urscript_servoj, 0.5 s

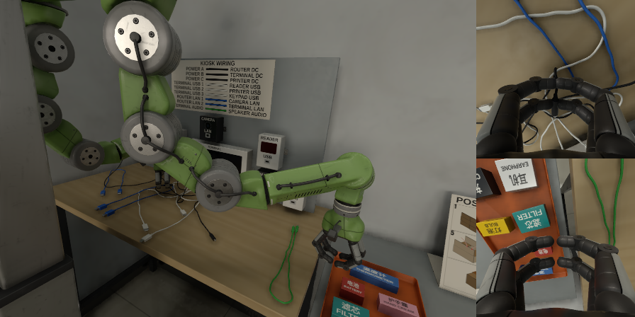R joints 57 3 38 64 136 128 -2, 339 -574 922, 5 0 -100, 17 99 0, 3, tips 19 -9 131, 18 10 130, -18 9 131, -18 -9 130. L joints -3 -15 42 76 138 126 1, 459 170 894, 3 -4 -100, 74 67 -1, 0, tips 19 5 129, 18 -5 129, -18 -11 129, -18 10 129. Torso joints 822. Base. Camera -247 -581 1336, 85 46 -28, 49 -87 6
servoj([0.9910, 0.0437, 0.6577, 1.1170, 2.3777, 2.2410, -0.0420]) # right
rq_move(249) # right
set_thumb([0.019, -0.009, 0.131]) # right
set_index([0.018, 0.010, 0.130]) # right
set_middle([-0.018, 0.009, 0.131]) # right
set_ring([-0.018, -0.009, 0.130]) # right
servoj([-0.0437, -0.2594, 0.7306, 1.3255, 2.4008, 2.2069, 0.0111]) # left
rq_move(255) # left
set_thumb([0.019, 0.005, 0.129]) # left
set_index([0.018, -0.005, 0.129]) # left
set_middle([-0.018, -0.011, 0.129]) # left
set_ring([-0.018, 0.010, 0.129]) # left
set_torso([0.822])
set_base([0.000, 0.000, 0.0000])

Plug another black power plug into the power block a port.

rq_move(250) # right
set_thumb([0.019, -0.010, 0.130]) # right
set_middle([-0.018, 0.009, 0.130]) # right
set_ring([-0.018, -0.010, 0.130]) # right
servoj([0.2701, -0.0903, 0.6506, 1.2259, 2.3993, 2.1793, 0.2420]) # left
set_thumb([0.019, -0.013, 0.114]) # left
set_index([0.018, 0.022, 0.105]) # left
set_middle([-0.018, 0.017, 0.106]) # left
set_ring([-0.018, -0.018, 0.106]) # left
set_base([0.000, 0.000, -0.0001])
